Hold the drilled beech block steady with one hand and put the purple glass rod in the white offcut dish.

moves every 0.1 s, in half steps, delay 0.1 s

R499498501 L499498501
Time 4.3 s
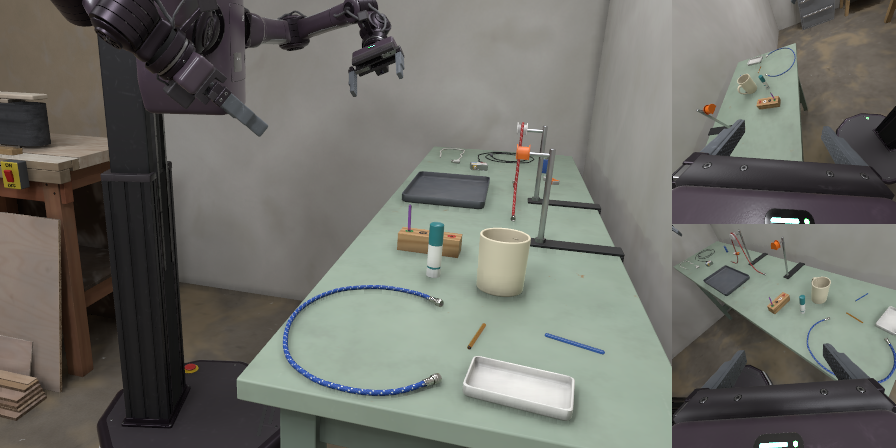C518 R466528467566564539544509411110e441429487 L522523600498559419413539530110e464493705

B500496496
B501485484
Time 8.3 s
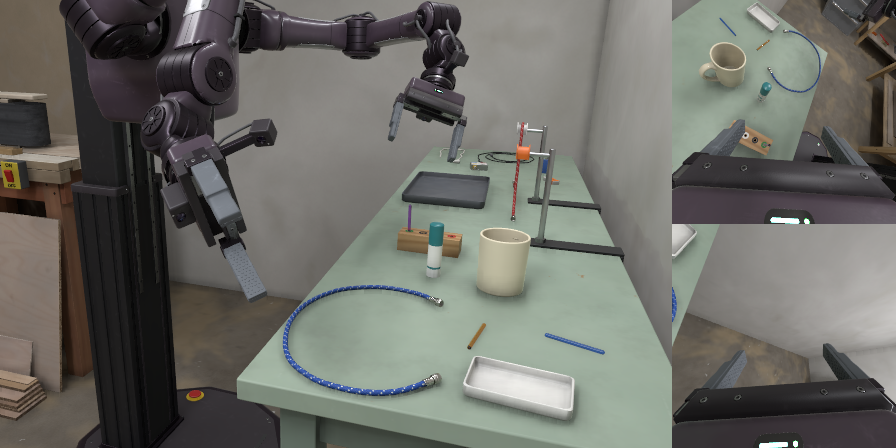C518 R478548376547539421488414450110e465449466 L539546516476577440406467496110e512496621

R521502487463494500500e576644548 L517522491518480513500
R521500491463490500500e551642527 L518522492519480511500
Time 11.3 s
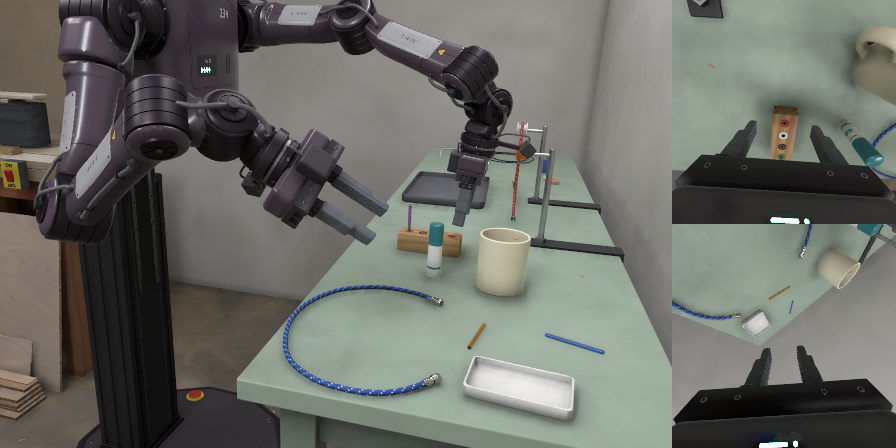C518 R513552420584554497537447576036e403559453 L559579514487599504467500406077e507490555

R510500535491492508500e486472455
R505498524495494504500e495480472
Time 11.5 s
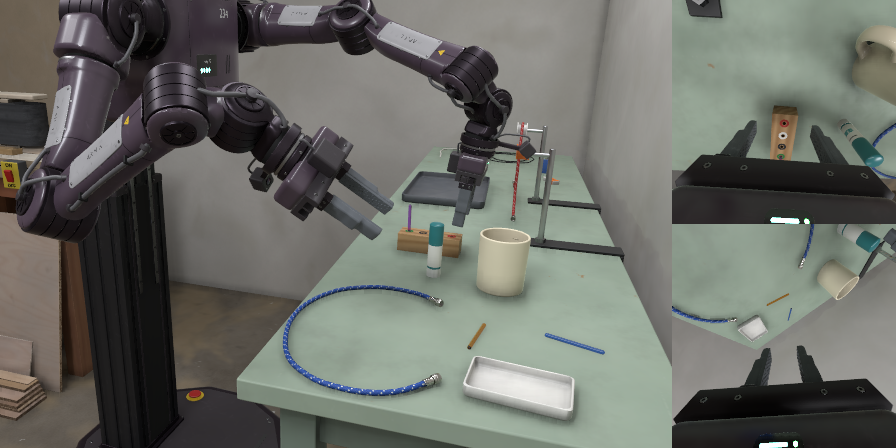C518 R514552424582557497537452579036e400556447 L559579514487599504467500406077e507490555

hold
hold
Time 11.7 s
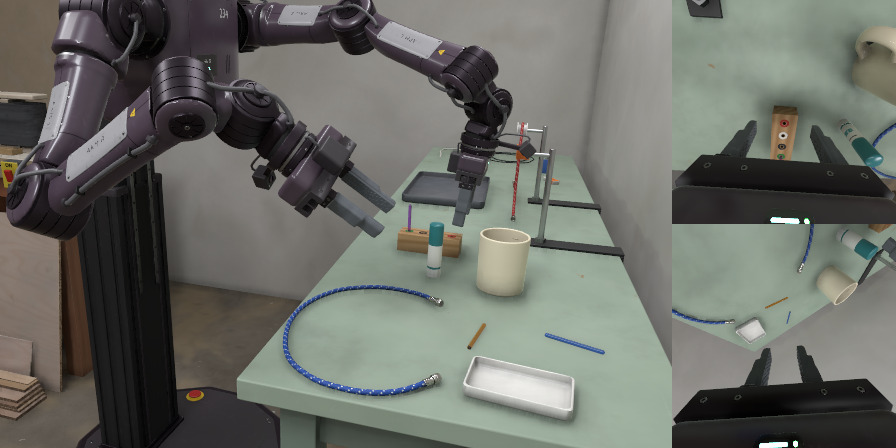C518 R515552426581559497536453581036e399554444 L559579514487599504467500406077e507490555

hold
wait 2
L494498506
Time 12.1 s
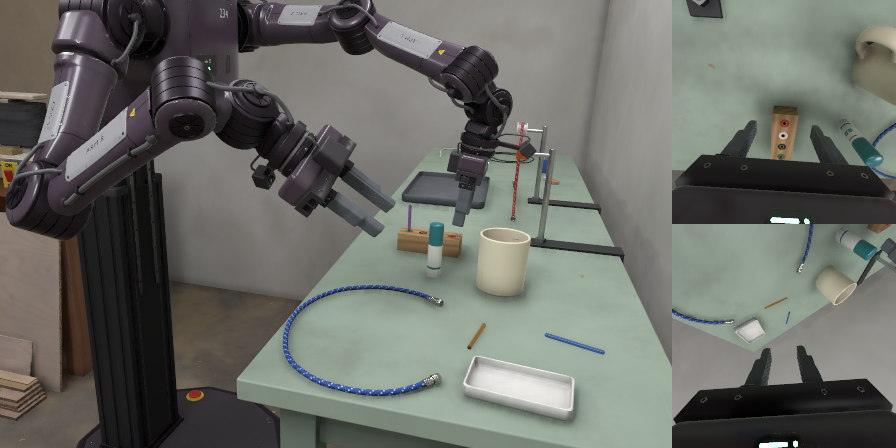C518 R515552426581558498536453581036e399553444 L559579514487599504467500406077e507490555

R498496503 L491498508
R497494505 L491498508
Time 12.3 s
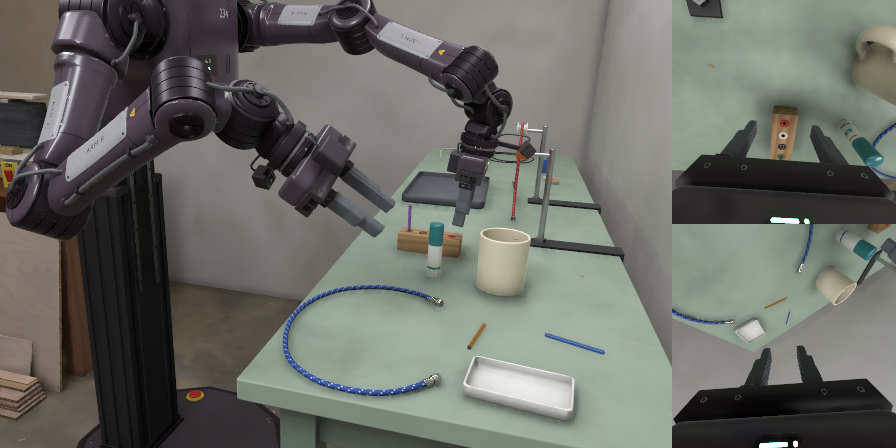C518 R515552426581558498536453581036e399553444 L559579515487599504467500406077e507490555

hold
hold
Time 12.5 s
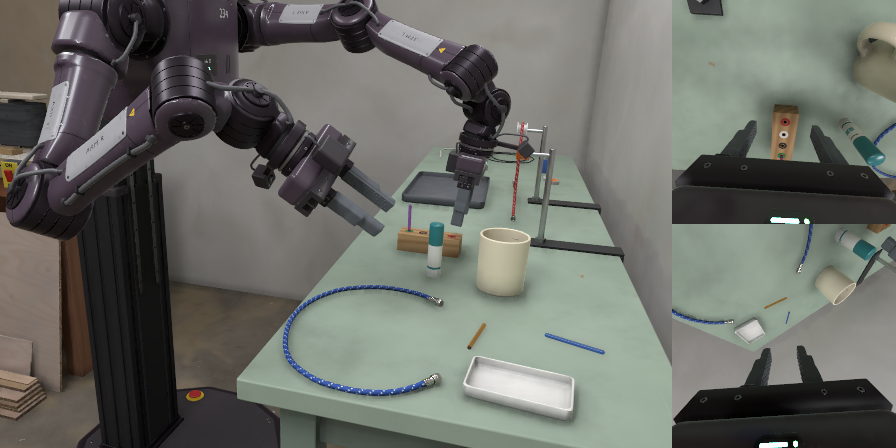C518 R515552427581558498536453581036e399553444 L558579515487599504467500406077e508489557

hold
R501502519497494505500e497486480 L494512503
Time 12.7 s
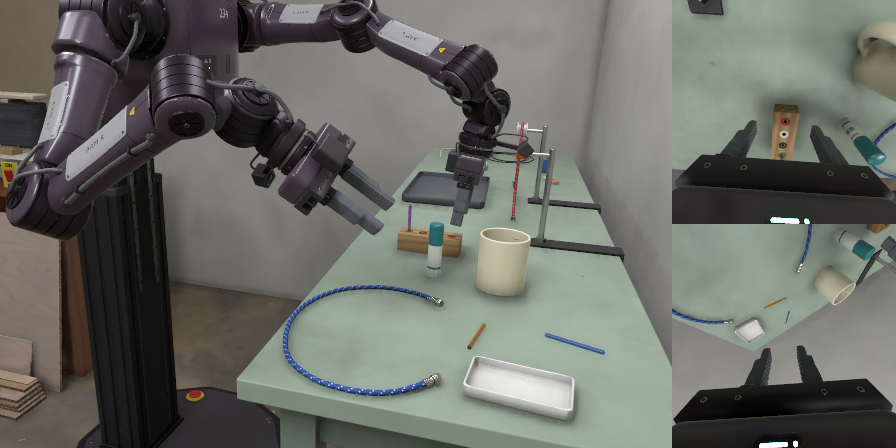C518 R515552427581558498536453581036e399553444 L558579515487599504467500406077e508489557

R505506540493488508500e497472464 L491526504
R509508561491482511500e508468458 L491540504
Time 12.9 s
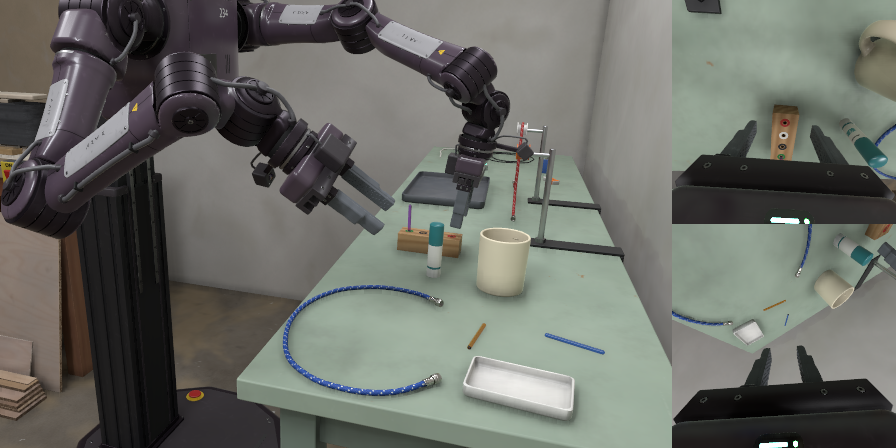C518 R515552429580560499535455582036e398552442 L558581515487599504467500406077e508490557

R511508578490476513500e520458449 L491548504
R512506592488470514500e528444438 L489544503
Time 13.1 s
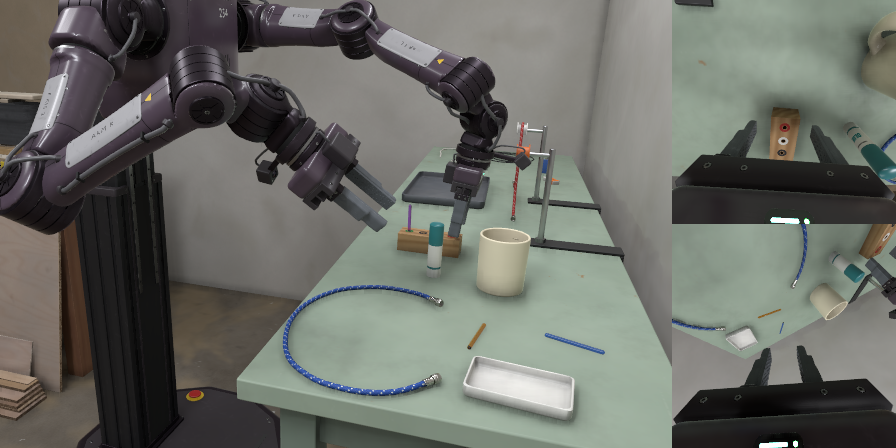C518 R516554436577564503530460586036e399549438 L558586515487599504467500406077e508493556

R513508599487468515500e543436437 L491536504500500500500
R513508602488466514500e558440450 L493526505
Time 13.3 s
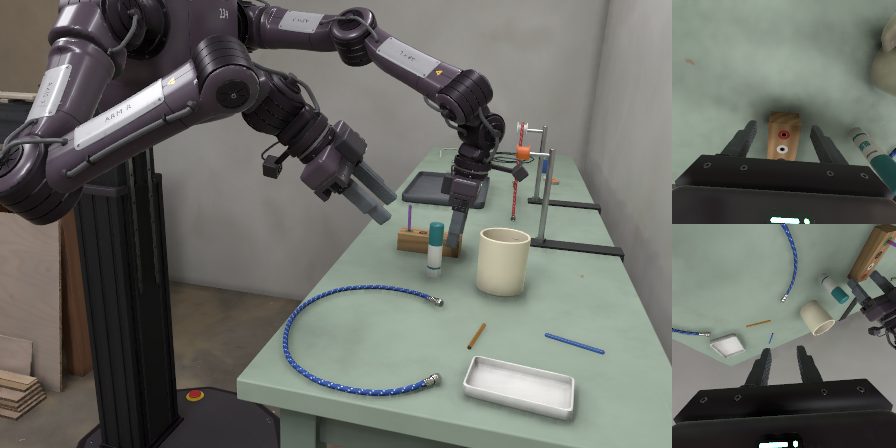C518 R519555449571569509520467592036e404539428 L557591515487599505467500406077e507497555

R514506605487464511500e572452467 L493516505500500500460
R515504607487464511500e583462480 L494506506500500500460
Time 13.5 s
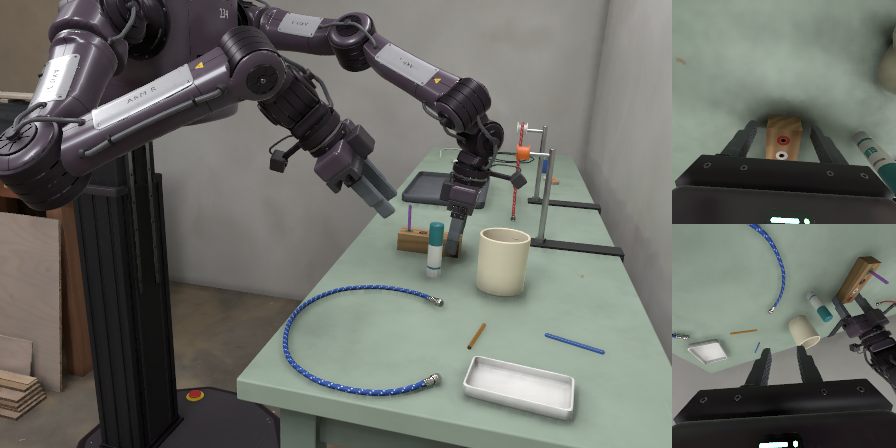C518 R520556457568572514512471595036e407536426 L557593515486599505467500406077e506498555

R516504610486466508500e589468493 L495500504500500500460
R517506611487466506500e590470503
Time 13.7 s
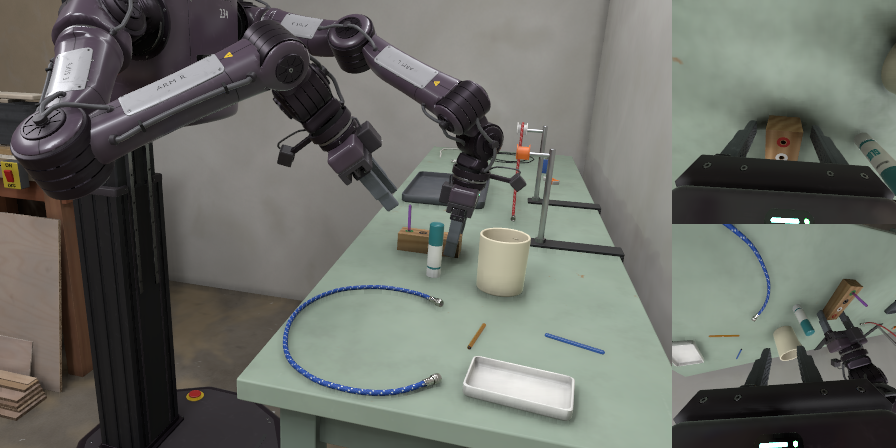C518 R522556469563576518500476597036e416532423 L556594515486599505467500406073e506499555

R515510612485464505500e591470510 L495498504498500499460
R515512612486464504500e589472518 L495498504498500499460
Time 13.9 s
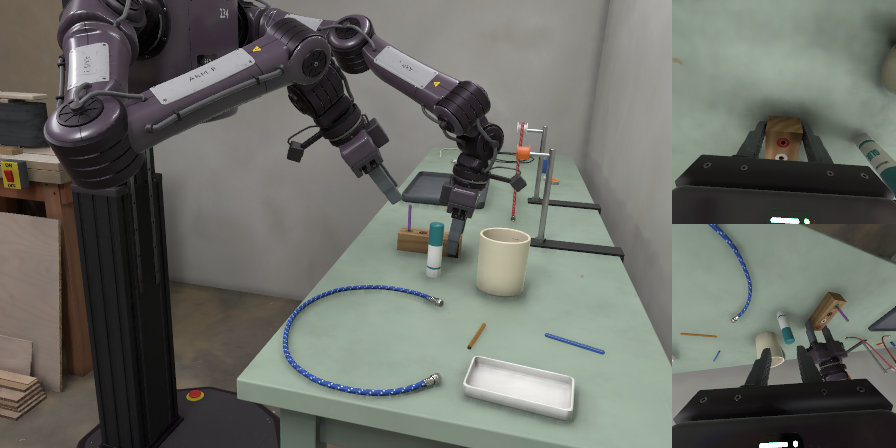C518 R524558484557579523485483597036e430527424 L557594515487599505467500406045e506499555

R516516610486466501500e584490534 L494498506500500500490
R515522607487466499500e577508546 L494498506500500500490
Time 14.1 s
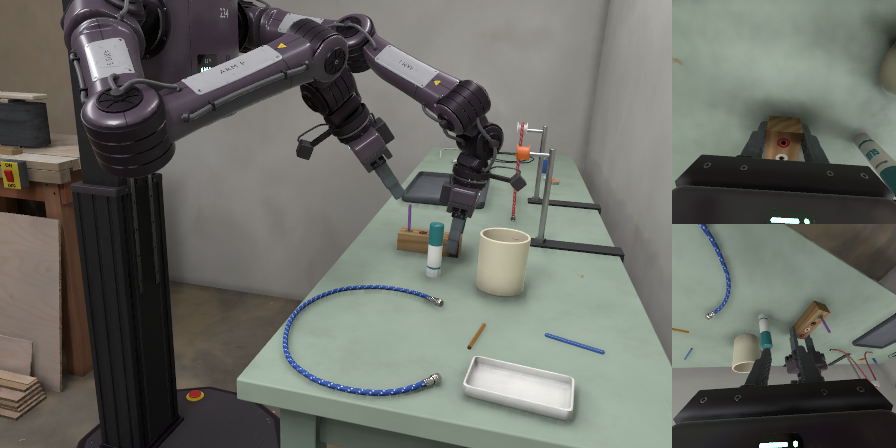C518 R526559493554580525475487596036e435525425 L556594515486599505467500406045e506499555

R512528604488468498500 L495498504500500500490
R510530588489472496500
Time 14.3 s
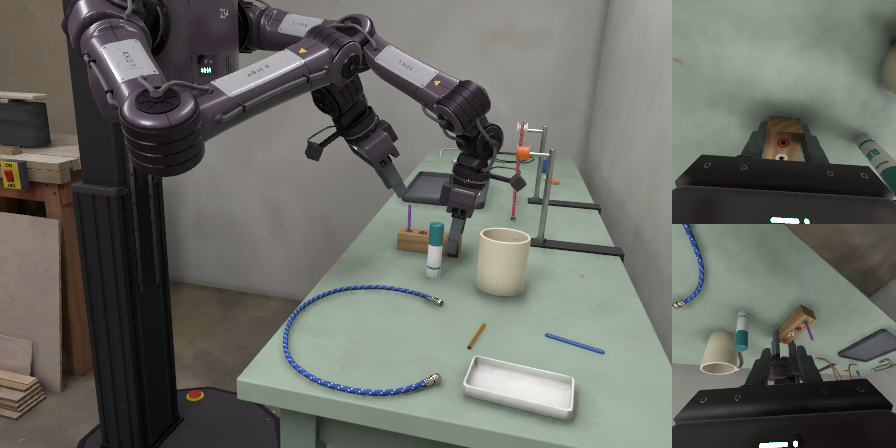C518 R527562504551581528463492593036e444526430 L556594515486599505467500406045e506499555

R507530568489478496500
R505526549492486498500
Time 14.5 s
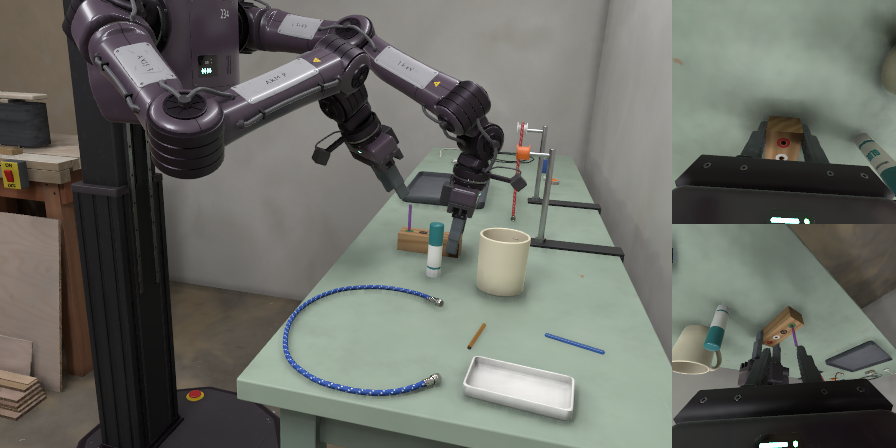C518 R529566513550582529454497589036e449528436 L557594515486599505467500406045e506499554

R501520531495490497500
R498510515
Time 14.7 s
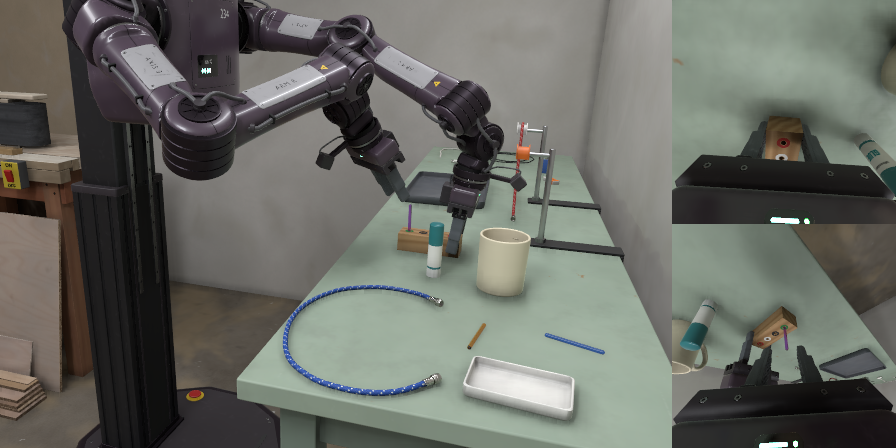C518 R529570518549582529449500586036e452529440 L557594515486599505467500406045e506499554

hold
hold
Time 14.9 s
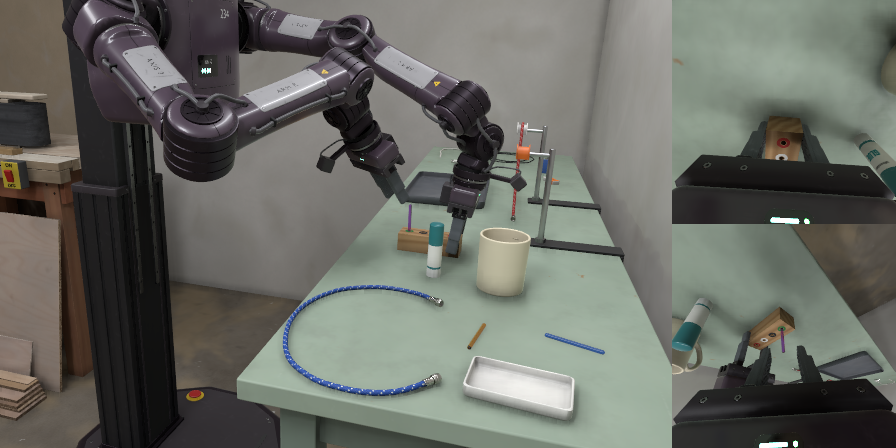C518 R529570519549582529449500586036e452529440 L557594515486599505467500406045e506499554

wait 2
L493498505
R500500500
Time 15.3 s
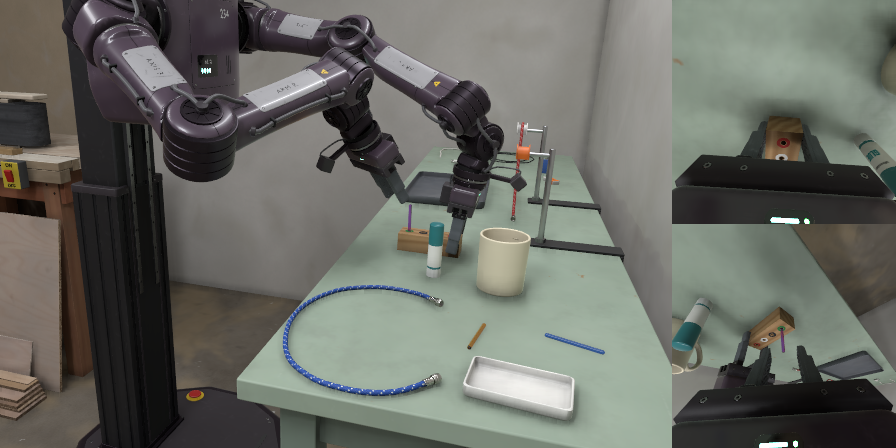C518 R529570519549582529449500586036e452530440 L557594515486599505467500406045e506499554

hold
hold
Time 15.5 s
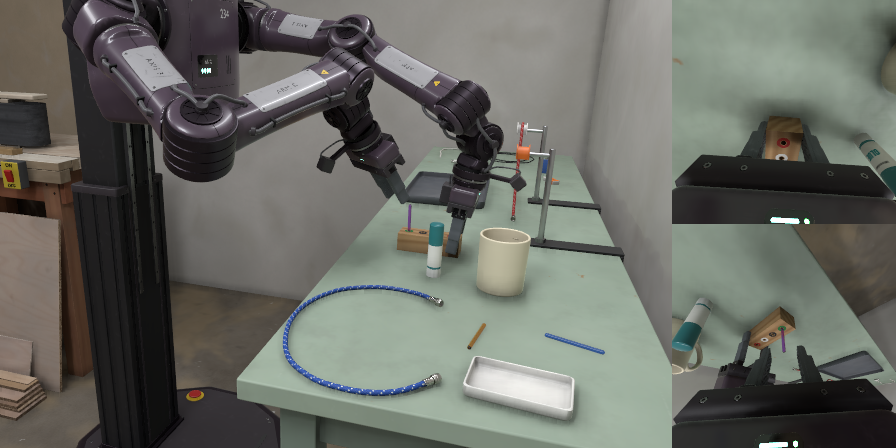C518 R530570518549582529449500586036e452530440 L556594515486599505467500406045e506499555

hold
R504506505
R509516508
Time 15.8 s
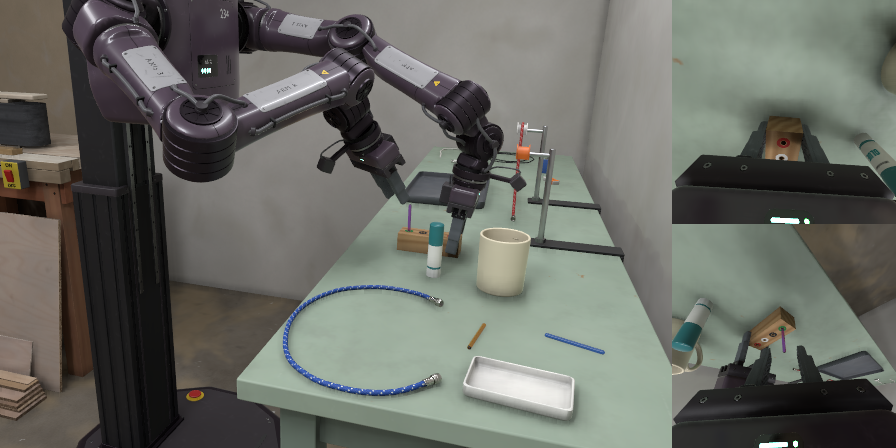C518 R530570518549582529449500586036e452530440 L556594515486599505467500406045e506499555

R516524512500498500500
R520528514
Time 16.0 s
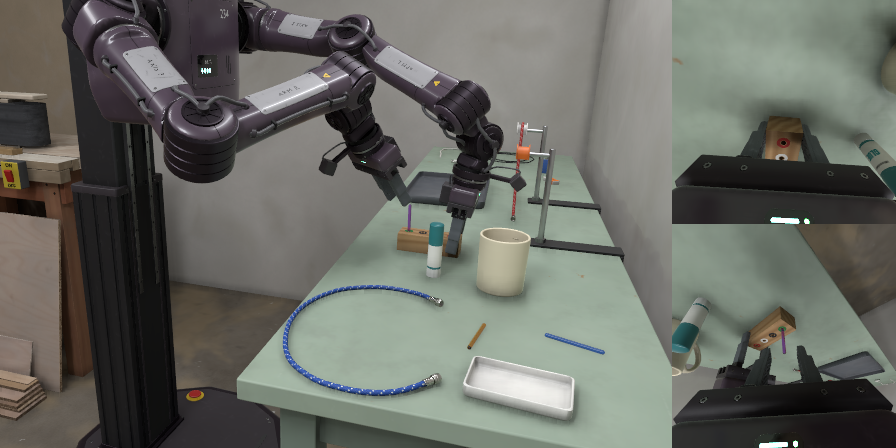C518 R531572519549582529449500586036e453530441 L556594515486599505467500406045e506499555

R516526512
R513522510
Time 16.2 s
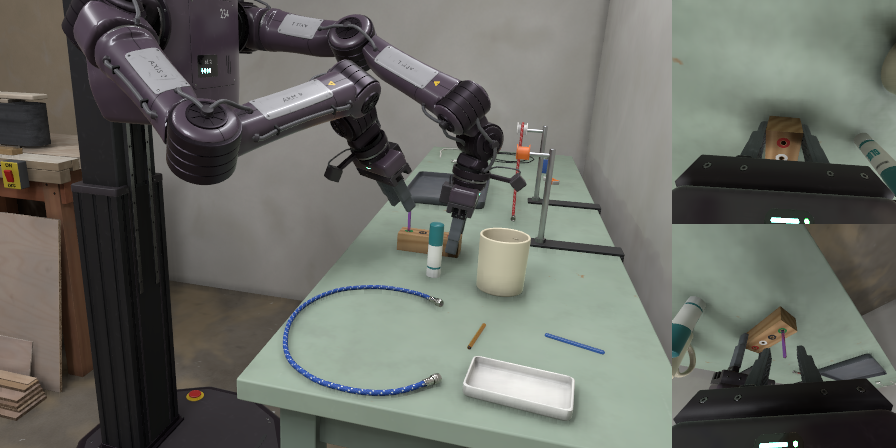C518 R533575520549582530448500585036e453531442 L556594515486599505467500406045e506499555

R509516508
R504510505
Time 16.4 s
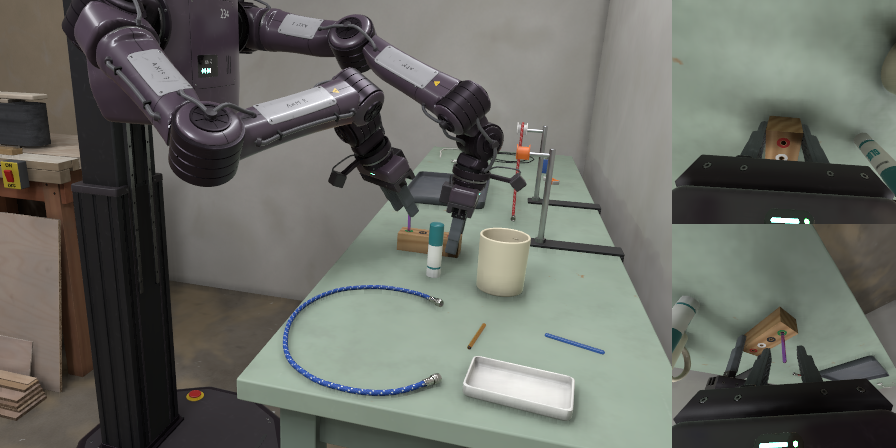C518 R535578521549582530448500585036e454532443 L556594515486599505467500406045e506499555

R501504503
hold
